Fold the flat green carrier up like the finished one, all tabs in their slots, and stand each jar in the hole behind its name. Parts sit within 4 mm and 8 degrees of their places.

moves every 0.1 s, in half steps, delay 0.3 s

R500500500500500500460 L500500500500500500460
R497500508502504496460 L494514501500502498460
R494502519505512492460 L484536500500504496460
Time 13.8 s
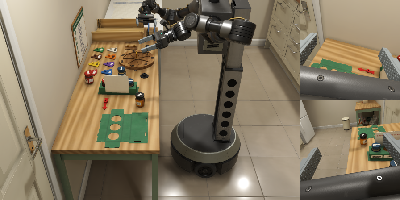C536 R488707746507507400401491492110e536729838 L481672595406529485487508599110e595642566

R490506533507520487460 L473562505501508492466
R487508543510526483463 L465580512499512490500
R485510549512530479500 L461592526499514486500
R485510551514532477500 L460594536499514486500
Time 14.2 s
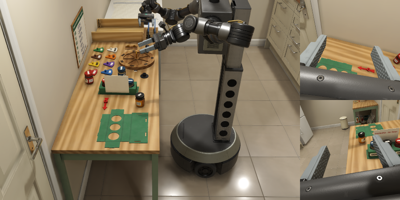C536 R487707749502509400400494497070e537729839 L479676595406531486488508599073e593644565

R485512551512532477500 L465590547499514486500
R485512551512532479500 L466586559499514486500
R485514549512532479500 L469580567501512486500
R483516546514530477500 L472574575501512486500
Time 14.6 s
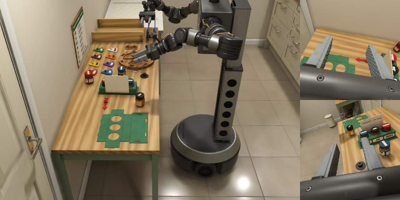C536 R485709757487517402401506515040e544728845 L473691599408538494497509600061e582657560

R481518544514530477500 L477568584501512486500
R481518542514532477500 L478560590499512488500e365626540
R482522540512532479500 L480552594499512488500e372574549
R482522540512532479500 L483544599499512488500e379528556
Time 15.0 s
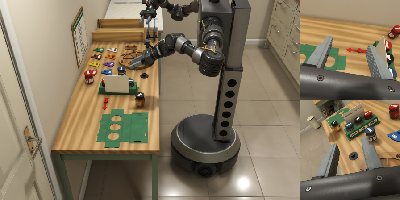C536 R481712767468530410410519539040e550726852 L466709614412548503508509599061e563676558

R482526538512530479500e502468520 L487540601499510490500e385498558
R481526532514532477500e496462518 L489536603499510490500e387468560
R479530528514532477500e490460515 L491534604499510490500e390444567
R477528524514532477500e483460510 L493530604499510490500e393432575
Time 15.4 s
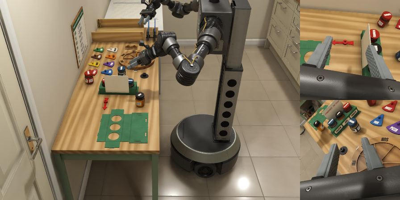C536 R478716774456541420422527557040e552722855 L463718630416554509516508598061e539693568

R479530524512530477500e477454508 L495528604499508490500e396430588
R482526522512530479500e474454503 L497522604499508490500e405432597
R484524520514532479500e468452499 L499520606501508490500e412430605
R486522519514532477500e460450494 L499518608501508490500e424424613
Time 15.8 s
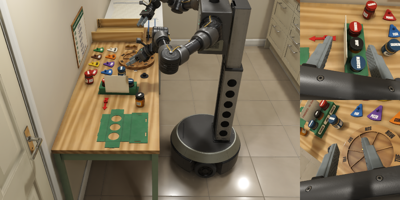C536 R473722781447557437443532576040e550714858 L461726653421559515524507597061e517685581

R488518517514532477500e457448489 L501516607501508492500e435422618
R490518515512532477500e455448485 L501514607499508492500e447420623
R490516515514532479500e454446481 L503512607499508492500e459422624
R492516515514530479500e454442477 L503510607499508492500e471430624
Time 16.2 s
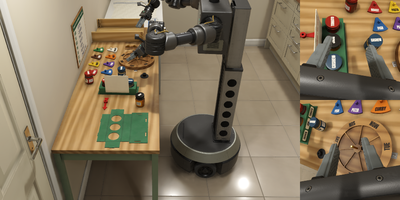C536 R470727785445570454466531588040e544705858 L461729674426564519529505596061e500671601

R495514514514530477500e454428477 L503508607501508492500e480450616
R497514514512532477500e456416475 L503508607501508492500e483480607
R497512512514532477500e457408471 L505506607501506492500
R497510510514532477500 L505504609501506494500
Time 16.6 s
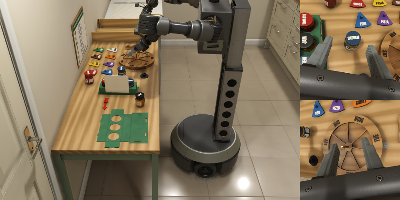C536 R469729787447580470486527595040e535694855 L461731693429567522534504594061e491656626

R499510510514530477500e458414455 L505502607501506494500
R499512510512530477500e463416452 L505502607501508494500
R499510510514532477500e463422448 L505500607501508494500
R501510508514532477500e464436442 L505502603501506494500
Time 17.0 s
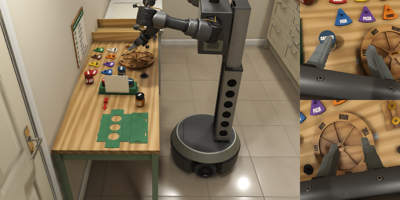C536 R468732790457590490514518597040e527678849 L462733716434571525538503592061e488653647

R501506506512528481500e469448446 L504498591500504496500
R501506506510522485500e478462457 L505500571500504496500
R502502504507514491500 L505498547
L502500520
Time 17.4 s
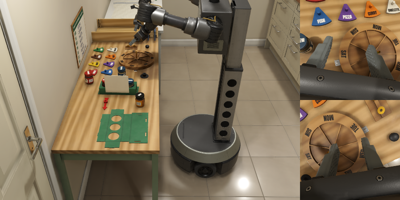C536 R468734792471595506536506593040e520663839 L463733737438574528542501591061e489655663

hold
hold
hold
hold
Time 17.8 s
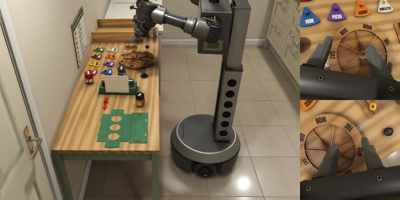C536 R468735793477597512544500590040e516658833 L463733745440574529543500590061e490656672

B500500504
B500500509
B500500517
R500500498 B500500523
R500500496 B500500530
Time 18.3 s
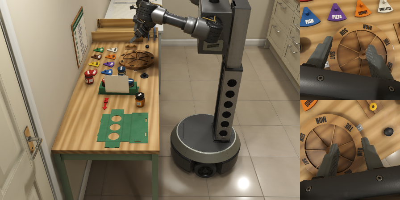C536 R468735793477597511543500590040e516658833 L463733745440574529543500590061e490656671

L500498496 B500500536
B500500543
R498500498 B500500548
B500500554
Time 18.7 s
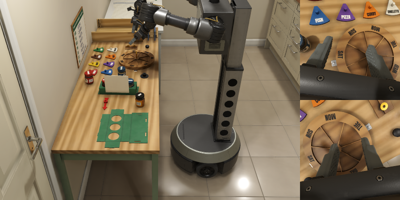C536 R463735784476597510538500593040e509658828 L462733736438574525538500593061e493656665

L500500498 B500500558
B500500564
B500500569
B500500572
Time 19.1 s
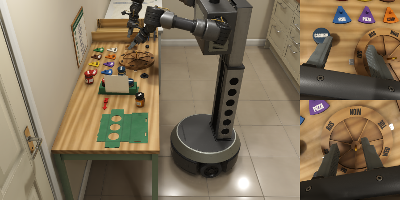C536 R455735764475597507525500597040e495658814 L460733717435574517525500597061e500656650

R502498498 L502500498 B500500577
B500500580
B500500583
B500500585
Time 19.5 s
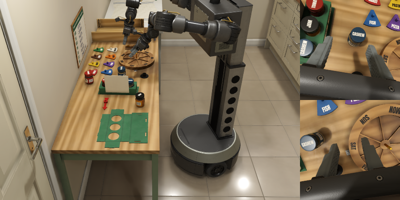C536 R448735735474597502506500600040e478658791 L462733689433574504506500600061e515656631

R500500498 B500500587
B500500590
B500500590
R502498500 B500500590
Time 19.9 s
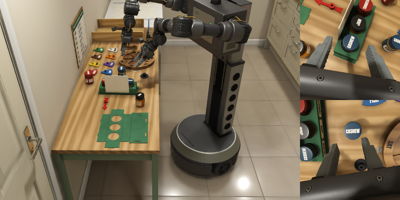C536 R448735698474597496483500599040e464658759 L472733657434574488483500599061e537656613

B500500590
L502498500 B500500590
B500500590
B500500587
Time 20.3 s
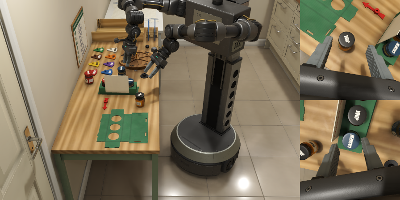C536 R456735663476597490461500592040e457658722 L489733629438574474461500592061e565656599

B500500585
B500500583
B500500581
B500500576
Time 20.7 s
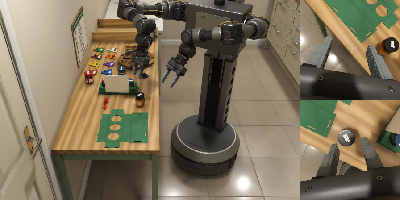C536 R474735627479597484439500579040e460658684 L515733602447574459439500579061e596656593

L500500500 B500500572
B500500569
L498500502 B500500564
B500500558
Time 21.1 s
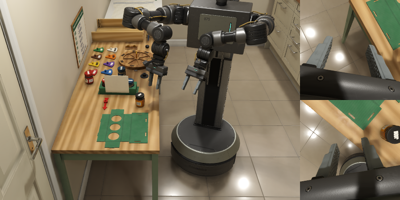C536 R501735597484597480421500561040e471658652 L547733583459574447421500561061e624656594

R498500502 B500500553
B500500548
B500500543
B500500536
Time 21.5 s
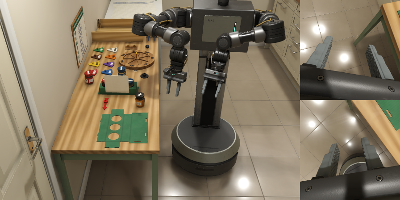C536 R525735579488597477411500545040e485658629 L572733575470574440411500545061e646656600

R500500502 B500500529
R498500502 B500500523
L496500502 B500500517
R496498502 B500500510
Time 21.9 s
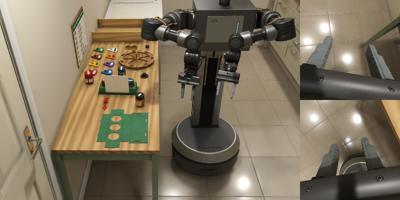C536 R542735571491597476406500533040e496658615 L590733572478574437406500533061e660656606

B501500504
B505500500
B513500500
B522500500
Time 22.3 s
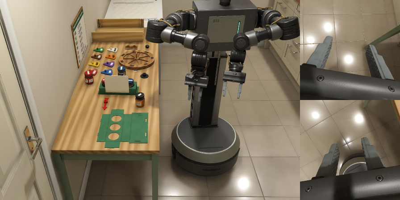C536 R549735568492597475404500528040e501658609 L597733571481574436404500528061e665656609

B531500500
B539500500
B546500500
R500502498 B552500500
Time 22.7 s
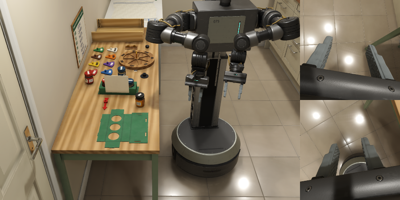C536 R549734564493596475404500528040e502658604 L597733568481574435404500528061e665656605

B559500500
B564500501
B568500501
L501502494 B570500501
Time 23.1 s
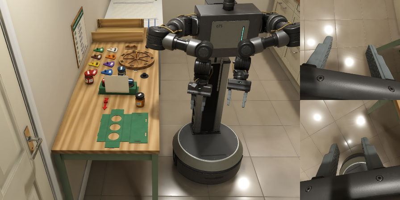C536 R551735546493597475404500528040e503658586 L599733549481574436404500528061e667656587

B573500501
B575500501
B575500501
B573500501
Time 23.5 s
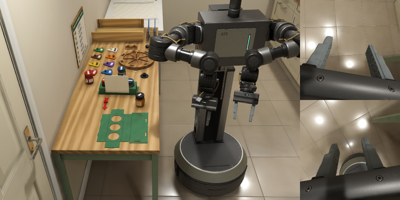C536 R553735518493597475404500528040e505658559 L601733521482574436404500528061e669656560

B572500501
B569500501
B565500501
B560500501
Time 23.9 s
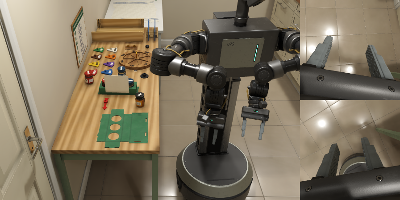C536 R555735487493597475404500528040e507658528 L603733491482574436404500528061e671656529

B553500501
B548500501
B540500500
B533500500
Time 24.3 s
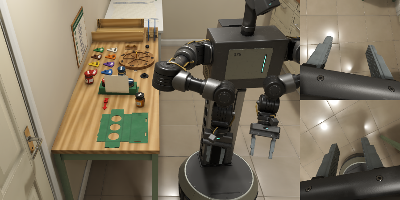C536 R557735460493597475404500528040e509658501 L605733464482574436404500527061e673656503

L500498504 B524500500
B515500500
B507500500
B502500497
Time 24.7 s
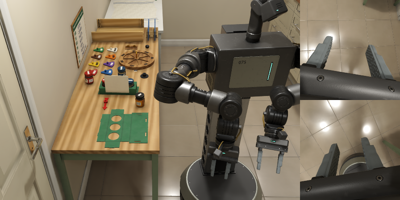C536 R559735443493597475404500527040e510658484 L607733446482574436404500527061e674656486

B500500490
B499500480
B500500471
R496502500 L496500500 B500500463
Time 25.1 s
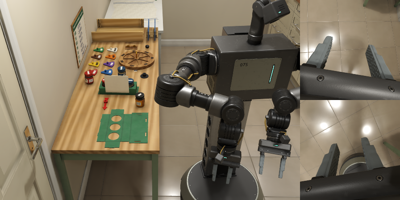C536 R559735439493597475404500528040e511658480 L607733443482574436404500527061e674656481

R496500502 B500500455
B500500448
L498498502 B500500442
L498500502500502500500 B500500436
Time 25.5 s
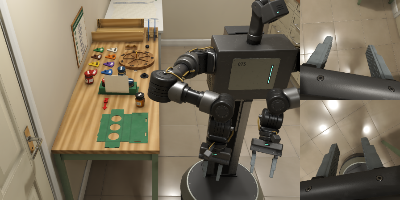C536 R550735442491597476406500533040e503658488 L598733443478574437406500533061e666656477

R498500500 B500500429
R498500502 B500500425
B500500421
B500500418
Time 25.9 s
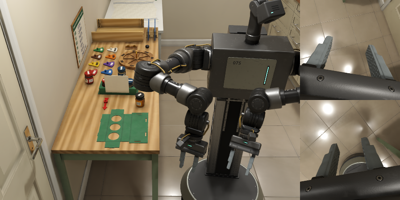C536 R526735456487597477413500549040e488658507 L573733448467574442413500549061e648656470

R500498502500502500500 L500498502 B500500414
B500500412
B500500412
B500500412
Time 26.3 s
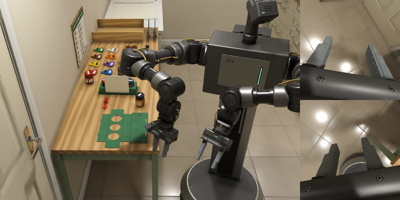C536 R502735475483597480424500565040e474658536 L547733458456574449425500566061e621656465

B500500413
B500500414
B500500417
B500500420
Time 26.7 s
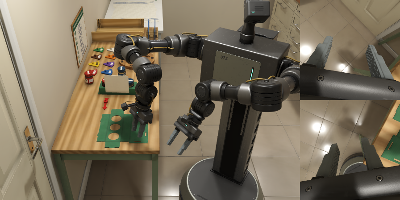C536 R475735510478597486446500584040e465658573 L514733482444574464446500584061e591656466

R502500500 B500500424
B500500430
R502500498 L502500498 B500500435
B500500441
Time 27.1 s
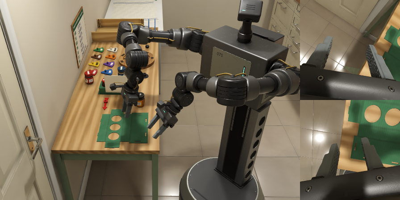C536 R461735545476597492467500595040e466658608 L492733508437574478467500595061e563656475

B500500449
B500500457
R500498496 L500500496 B500500464
B500500472
